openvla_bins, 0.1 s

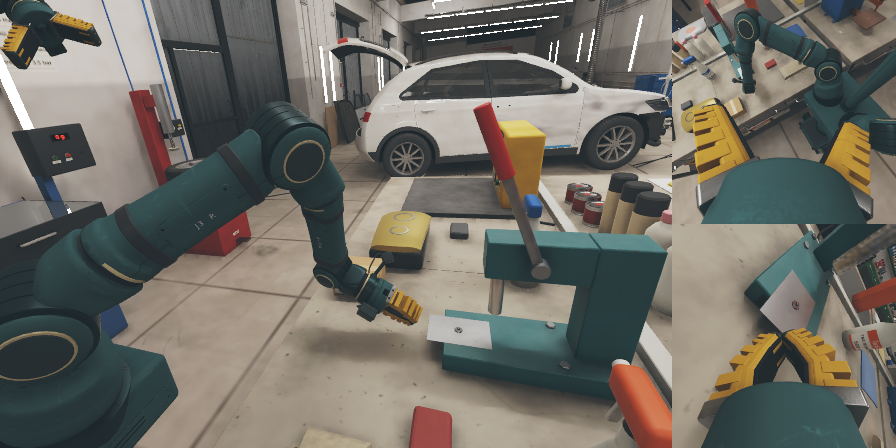R 162 193 690, 86 49 -11, 15 -46 -87, 0. L -501 -315 591, 65 72 -24, -74 54 -40, 87. Camera 1405, -10 -92 -39

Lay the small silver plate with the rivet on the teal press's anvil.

129 126 126 151 138 129 0 128 128 128 128 128 128 254
